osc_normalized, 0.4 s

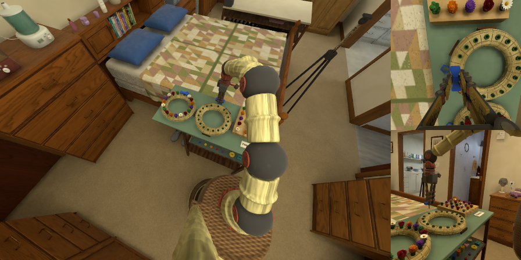R 729 195 923, -1 0 -100, -99 14 1, 22. Base. Camera 41 211 1717, 43 12 -90, 26 -97 0

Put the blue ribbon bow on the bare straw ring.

[-0.017, 0.012, -0.133, 0.000, 0.000, 0.000, 0.72, 0.000, 0.000, 0.000]
